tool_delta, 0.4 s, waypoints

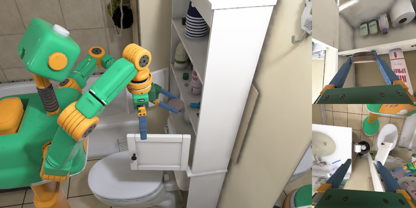R -49 541 532, 0 100 0, -14 0 99, 80. L 78 750 858, 85 52 -7, 9 -1 100, 72. Camera 1819, -1 66 76, 100 1 0

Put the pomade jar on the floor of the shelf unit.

R500500500500500500500 L531497520502500501490
